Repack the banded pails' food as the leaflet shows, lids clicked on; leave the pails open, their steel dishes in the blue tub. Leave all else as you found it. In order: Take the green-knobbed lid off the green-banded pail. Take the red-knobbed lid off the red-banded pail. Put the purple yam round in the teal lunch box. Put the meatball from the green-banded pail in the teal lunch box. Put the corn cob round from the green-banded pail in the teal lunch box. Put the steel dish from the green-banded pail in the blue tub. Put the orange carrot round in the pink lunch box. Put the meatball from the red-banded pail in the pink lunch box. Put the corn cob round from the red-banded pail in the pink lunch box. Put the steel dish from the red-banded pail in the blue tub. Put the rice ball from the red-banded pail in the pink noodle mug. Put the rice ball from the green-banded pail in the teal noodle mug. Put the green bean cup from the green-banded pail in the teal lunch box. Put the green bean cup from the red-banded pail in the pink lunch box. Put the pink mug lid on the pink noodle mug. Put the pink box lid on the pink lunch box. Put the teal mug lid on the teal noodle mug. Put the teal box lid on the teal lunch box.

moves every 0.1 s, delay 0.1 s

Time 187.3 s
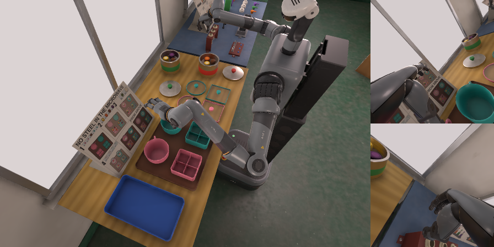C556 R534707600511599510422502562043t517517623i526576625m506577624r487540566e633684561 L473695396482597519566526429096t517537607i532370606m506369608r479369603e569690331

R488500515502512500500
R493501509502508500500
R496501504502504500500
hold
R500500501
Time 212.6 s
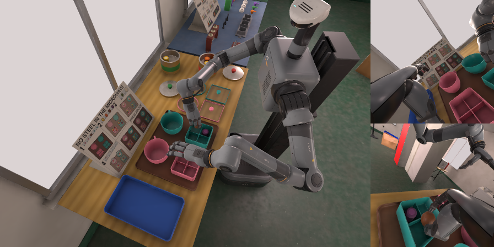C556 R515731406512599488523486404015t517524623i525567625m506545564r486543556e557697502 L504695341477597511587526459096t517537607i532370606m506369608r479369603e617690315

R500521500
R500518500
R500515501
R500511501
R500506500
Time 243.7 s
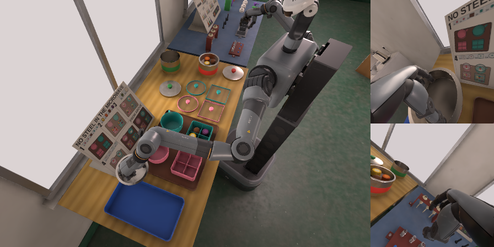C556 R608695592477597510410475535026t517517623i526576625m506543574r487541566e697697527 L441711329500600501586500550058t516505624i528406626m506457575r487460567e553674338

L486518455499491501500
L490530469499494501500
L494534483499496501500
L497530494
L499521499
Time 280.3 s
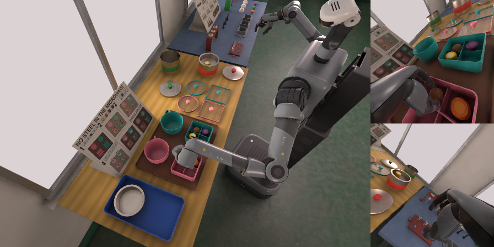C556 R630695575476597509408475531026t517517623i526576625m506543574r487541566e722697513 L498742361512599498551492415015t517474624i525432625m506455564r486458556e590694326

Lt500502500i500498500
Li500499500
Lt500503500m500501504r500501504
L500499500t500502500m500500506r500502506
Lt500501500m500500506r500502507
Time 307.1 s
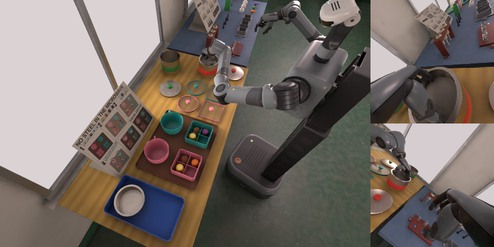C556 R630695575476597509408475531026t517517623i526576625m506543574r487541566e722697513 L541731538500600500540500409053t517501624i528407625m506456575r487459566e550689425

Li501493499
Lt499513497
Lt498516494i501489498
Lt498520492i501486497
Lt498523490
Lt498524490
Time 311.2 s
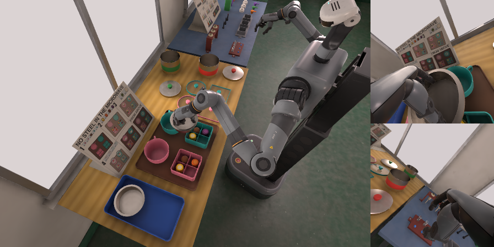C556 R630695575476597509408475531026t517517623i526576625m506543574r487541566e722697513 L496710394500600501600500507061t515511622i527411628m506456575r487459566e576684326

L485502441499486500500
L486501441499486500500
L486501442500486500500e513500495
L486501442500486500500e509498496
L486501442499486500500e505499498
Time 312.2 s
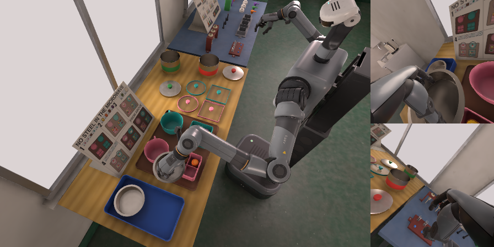C556 R630695575476597509408475531026t517517623i526576625m506543574r487541566e722697513 L481711330500600501582500558061t515511622i527411628m506456575r487459566e587685322

L486501443499486500500
L486506444499487500500
L487512447499487501500e484492504
L490522458499489501500e487495504
L493531472499493501500
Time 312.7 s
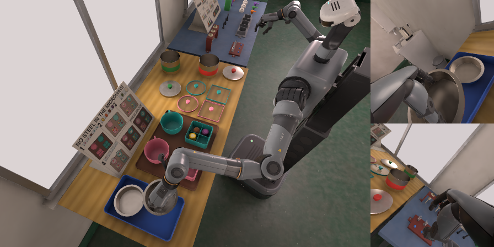C556 R630695575476597509408475531026t517517623i526576625m506543574r487541566e722697513 L473714299500600501564499577061t515511622i527411628m506456575r487459566e579682324

L496532486
L499527496
L500517500
L500508501
L500502500500499500500
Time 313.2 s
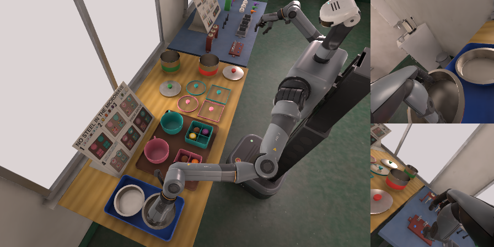C556 R630695575476597509408475531026t517517623i526576625m506543574r487541566e722697513 L471728291500600500559500581061t515511622i527411628m506456575r487459566e576685327

L500500500
hold
hold
L501510501
L501520501500501500500
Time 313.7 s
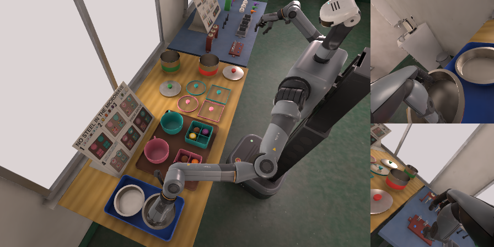C556 R630695575476597509408475531026t517517623i526576625m506543574r487541566e722697513 L471729291500600500559500581061t515511622i527411628m506456575r487459566e576685327

L500524501
L499522500
L500522500
L500519500
L501516500
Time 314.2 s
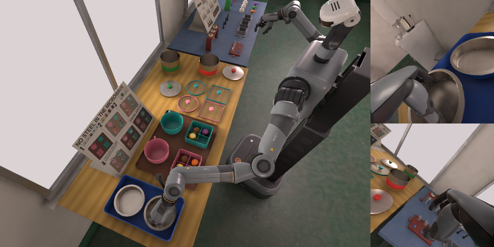C556 R630695575476597509408475531026t517517623i526576625m506543574r487541566e722697513 L471741292500600500559500581061t515511622i527411628m506456575r487459566e575689329

L500512500
L500506501
hold
L500503500
hold
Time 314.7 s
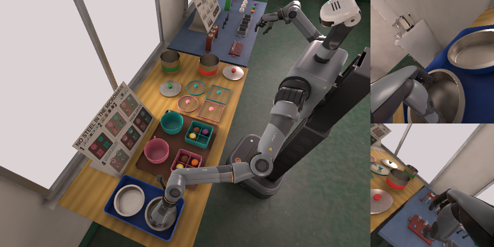C556 R630695575476597509408475531026t517517623i526576625m506543574r487541566e722697513 L471746292499600500559501581061t515511622i527411628m506456575r487459566e575691331

Lt502494501i501490497
Lt502488501i500496497
L500502499t502485501i500501497
Lt501487500i500507499
Lt500493500
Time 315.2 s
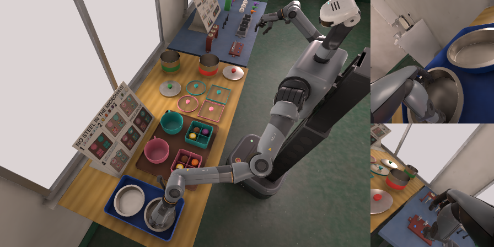C556 R630695575476597509408475531026t517517623i526576625m506543574r487541566e722697513 L471747292500600500559500581051t517500624i528409625m506456575r487459566e575691331

Lt501480499i499519499m500500497r500500498
Lt502470496i498530495r500500497
Lt500502500i500498500m500500501r500500501
Lm500500502
hold
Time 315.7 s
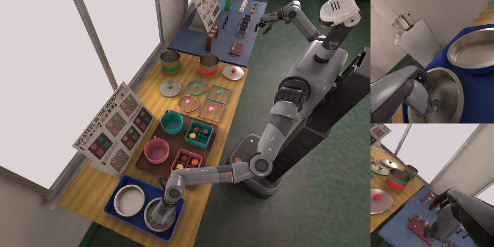C556 R630695575476597509408475531026t517517623i526576625m506543574r487541566e722697513 L471747292500600500559500581022t518480623i526427624m506456574r487460565e575691331

hold
hold
hold
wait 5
L500483500
L501464501e504486489
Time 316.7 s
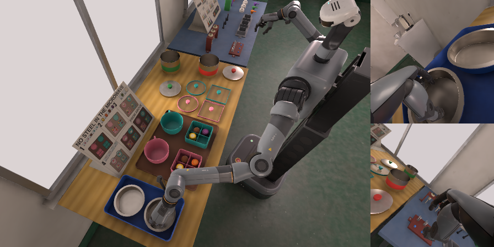C556 R630695575476597509408475531026t517517623i526576625m506543574r487541566e722697513 L471746292500600500559500581040t517492624i527415625m506456575r487459567e575691331

L502449506500502500500e506481486
L504443513500504500500
L507445525500509499500
L510453538500513499500
L513466550500517499500
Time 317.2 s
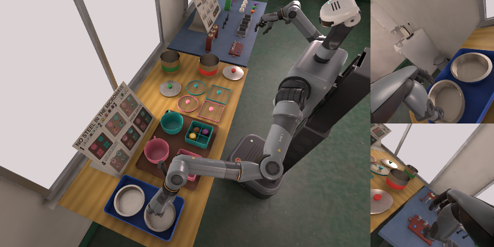C556 R630695575476597509408475531026t517517623i526576625m506543574r487541566e722697513 L474718300500600499567501574040t517492624i527415625m506456575r487459567e580683324

L515479557500519500500e518501493
L516491561501521500500e517503495
L516497562501521499500
L516500563501521499500
L516501564501522499500
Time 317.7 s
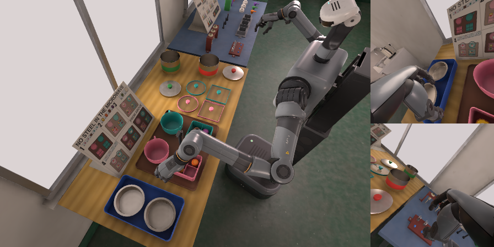C556 R630695575476597509408475531026t517517623i526576625m506543574r487541566e722697513 L481710329499600499587501549040t517492624i527415625m506456575r487459567e589684321

L517501563501522500500e505501499
L517500563501522500500
L517500563500522499500
L516500564501521500500
L517501564501521500500e489497502
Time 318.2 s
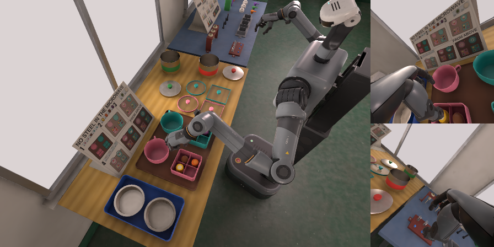C556 R630695575476597509408475531026t517517623i526576625m506543574r487541566e722697513 L491710367500600499600500505040t517492624i527415625m506456575r487459567e590685321

L518500564501522500500e484493503
L518499563501522499500
L518500563501521500500
L519500563501521500500
L519500563501522500500
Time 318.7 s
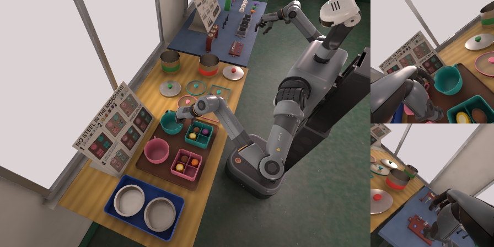C556 R630695575476597509408475531026t517517623i526576625m506543574r487541566e722697513 L501710401500600499594500466040t517492624i527415625m506456575r487459567e581683323

L519499563501522500500e466485514
L519499563501521500500e463483518
L520499563501521500500e462487524
L520499563501521500500e462494530
L521499562501521500500e464503537
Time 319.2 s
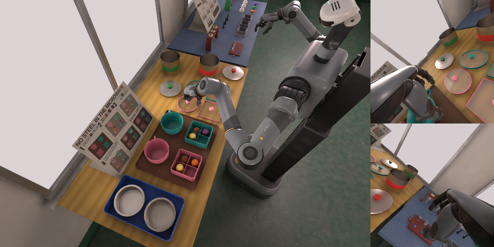C556 R630695575476597509408475531026t517517623i526576625m506543574r487541566e722697513 L512710435500600499573500432040t517492624i527415625m506456575r487459567e562675332

L521500562501521500500e468513541
L522500563501522500500
L522499563501522500500
L522499563501521500500
L523499563501521500500
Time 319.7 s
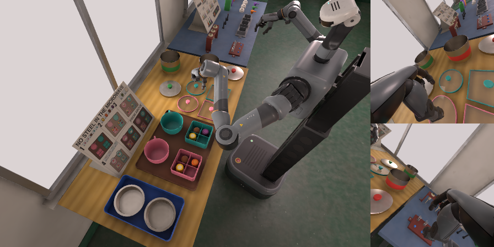C556 R630695575476597509408475531026t517517623i526576625m506543574r487541566e722697513 L523710469500600499540499408040t517492624i527415625m506456575r487459567e544681356

L523499563501521500500
L523499562501521500500
L523499562501521500500
L524500562501521500500
L524500562501521500500
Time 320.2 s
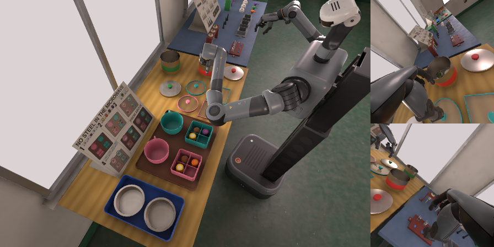C556 R630695575476597509408475531026t517517623i526576625m506543574r487541566e722697513 L535710503500600499502499400040t517492624i527415625m506456575r487459567e537684389

L523499562501521500500
L521500557502519500500
L519504548502517500500
L513512533501511501500
L507518518501506501500
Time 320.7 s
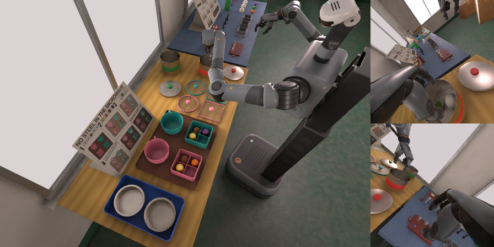C556 R630695575476597509408475531026t517517623i526576625m506543574r487541566e722697513 L546712532501600499467500406040t517492624i527415625m506456575r487459567e542679421

L502515507
L500508502
hold
hold
hold
L500511499
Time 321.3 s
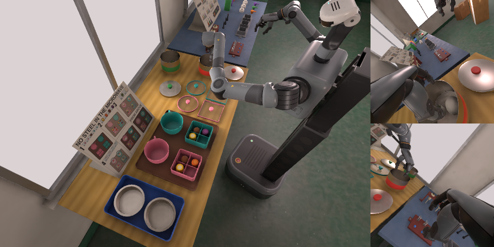C556 R630695575476597509408475531026t517517623i526576625m506543574r487541566e722697513 L547717535500600500464500407040t517492624i527415625m506456575r487459567e545680426

L500522499
L500531499
L499535500
L500536500
L500535500
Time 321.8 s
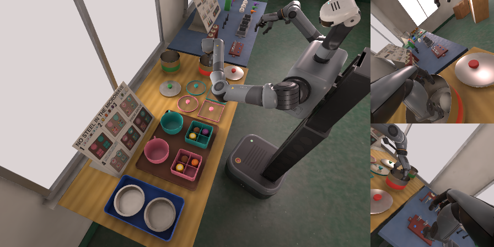C556 R630695575476597509408475531026t517517623i526576625m506543574r487541566e722697513 L547730535500600500464500407040t517492624i527415625m506456575r487459567e548685425

L500530500
L499524499
L500518499
L500513500
L500506500
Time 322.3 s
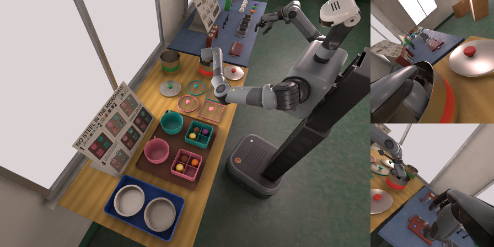C556 R630695575476597509408475531026t517517623i526576625m506543574r487541566e722697513 L547745535500600500464500407040t517492624i527415625m506456575r487459567e551690426

hold
L500500500
hold
Lt500495500i500503500
Lt500493500i500505500
hold
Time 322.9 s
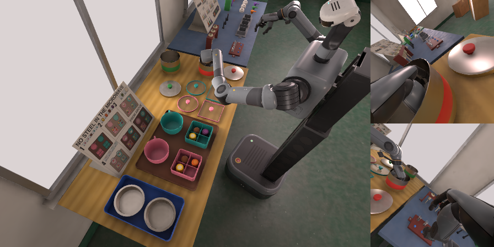C556 R630695575476597509408475531026t517517623i526576625m506543574r487541566e722697513 L547747535500600500464500407037t517490624i527416625m506456575r487459567e552691426

Lt500502500i500505500
Lt500501500i500502500
Lt500495500i499506500m500500498r500500498
Lt500489499i499510499m500500497r500500497
Lt501489499i499511498
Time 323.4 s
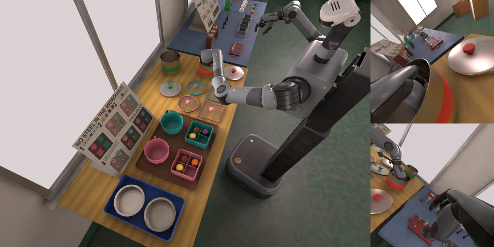C556 R630695575476597509408475531026t517517623i526576625m506543574r487541566e722697513 L547747535500600500464500407034t517489624i527420625m506456574r487459567e552691426

Lt501487499i499512498m500500497r500500497
Lt502487499i499512498m500500497r500500497
Lm500500497r500500497
Lm500500497r500500497
Lm500500497r500500497
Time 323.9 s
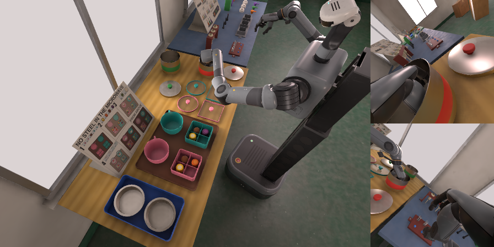C556 R630695575476597509408475531026t517517623i526576625m506543574r487541566e722697513 L547747535500600500464500407030t516486624i526422625m506456569r487459561e552691426

L500497500
L500487500m500500497r500499497
L500473500e491489498
L500460499
L500452499m500499498r500499499
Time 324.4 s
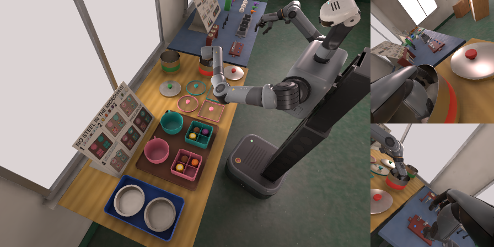C556 R630695575476597509408475531026t517517623i526576625m506543574r487541566e722697513 L547741535500600500464500407030t516486624i526422625m506456565r487458557e550689426

L500447499
L499446496
L493452485499497500500
L486461473499495500500
L479478461500493499500
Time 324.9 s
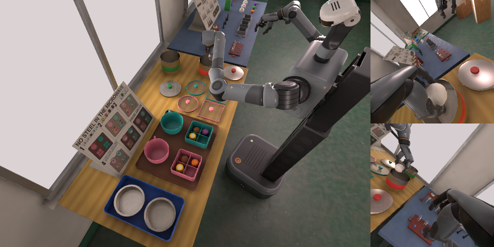C556 R630695575476597509408475531026t517517623i526576625m506543574r487541566e722697513 L546714532499600500466500406031t516486624i526422625m506455563r486458556e543680423

L475492453500492499500e484503454
L474499450500491499500
L474500451499491499500
L474501451499491500500
L474501451499491500500
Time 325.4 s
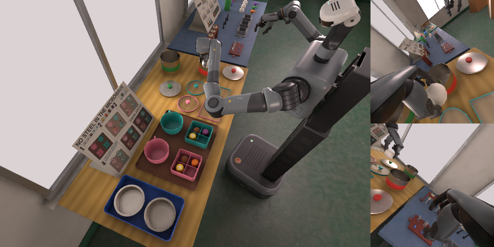C556 R630695575476597509408475531026t517517623i526576625m506543574r487541566e722697513 L532707505500600500482500402031t516486624i526422625m506455563r486458556e536681398

L474502450499492499500
L474501450500492499500
L473501451500491500500
L474501451499491500500
L474500451499491499500
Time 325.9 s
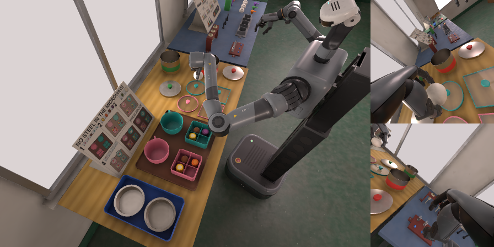C556 R630695575476597509408475531026t517517623i526576625m506543574r487541566e722697513 L519708480499600501497501400031t516486624i526422625m506455563r486458556e538680372

L474500451500491499500
L474501451500491500500
L474500450499491500500e515479463
L474499451499491500500e516479467
L475500451500491500500e518482470
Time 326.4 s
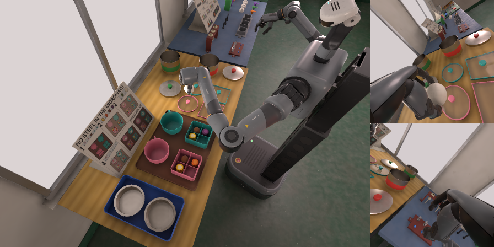C556 R630695575476597509408475531026t517517623i526576625m506543574r487541566e722697513 L503708450500600500516500401031t516486624i526422625m506455563r486458556e545672349

L475501451500491500500e517483475
L474500451499492500500
L474499451499492500500
L474500451499491500500
L475500451499491500500t503488499
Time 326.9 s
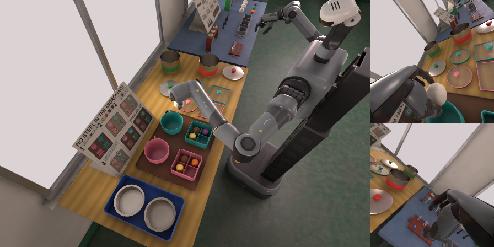C556 R630695575476597509408475531026t517517623i526576625m506543574r487541566e722697513 L489708423500600500532500405031t516486624i526422625m506455563r486458556e555664335

L475500451500491499500
L474500451500491499500
L474500452499491500500
L475500452499491500500e505501496
L475500451499491500500e504500497
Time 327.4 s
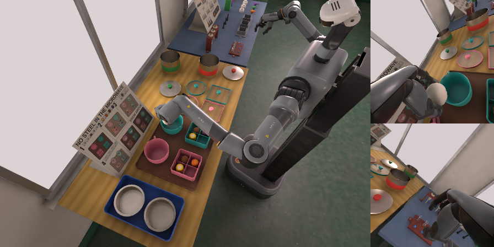C556 R630695575476597509408475531026t517517623i526576625m506543574r487541566e722697513 L477708399500600500547500411031t517486624i526422625m506455563r486458556e562665330

L475501451499491500500e501498499
L476503453500491500500
L479511460500493500500
L484520469499495500500
L490524483499497500500
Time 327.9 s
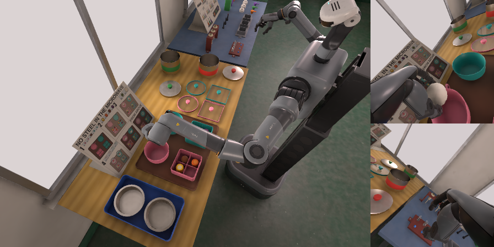C556 R630695575476597509408475531026t517517623i526576625m506543574r487541566e722697513 L463711371500600501561500421031t517486624i526422625m506455563r486458556e562666330

L496523494499498501500
L499515499
L501507500
L500502500
hold
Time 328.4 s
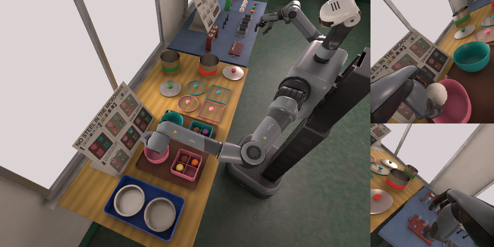C556 R630695575476597509408475531026t517517623i526576625m506543574r487541566e722697513 L461720368500600500563500422031t517486624i526422625m506455563r486458556e561670331

hold
hold
L502511501
L503523502
L502533502e500512503
L500537501e499513505
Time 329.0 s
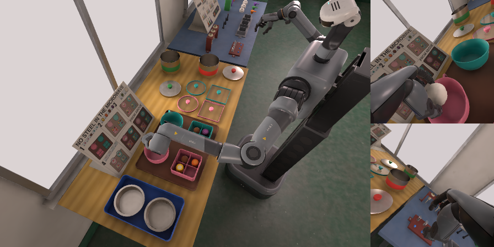C556 R630695575476597509408475531026t517517623i526576625m506543574r487541566e722697513 L462725368500600500563500422031t517486624i526422625m506455563r486458556e562673332

L500534501
L501528500
L501520500
L501514500
L500507501500500500500
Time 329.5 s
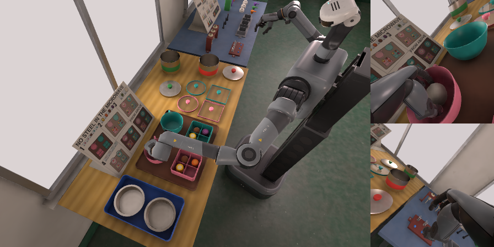C556 R630695575476597509408475531026t517517623i526576625m506543574r487541566e722697513 L462742369500600500563500422031t517486624i526422625m506455563r486458556e561680335

hold
hold
hold
Lt500494499i499506499
Lt500499500i500501500
Lt500501500i500499500
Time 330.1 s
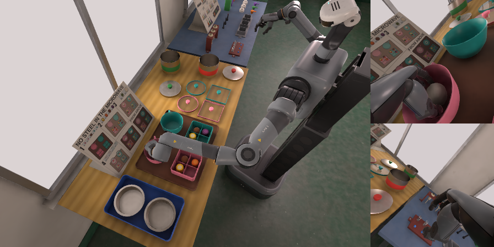C556 R630695575476597509408475531026t517517623i526576625m506543574r487541566e722697513 L462744369500600500563500422031t517487624i526422625m506455563r486458556e561681335

Lt500501500i500498500
Lt500502500i500498500
Lt500503500i500497500
L500500499m500501502r500501502
Lm500501506r500501505
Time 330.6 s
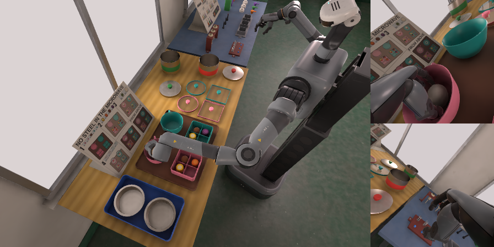C556 R630695575476597509408475531026t517517623i526576625m506543574r487541566e722697513 L462744369500600500563500422036t516490624i527419625m506455563r486458556e561681335

Lm500502507r500502506
Lm500501507r500502506
Lm500500506r500501505
L500499500r500500504
L500493500
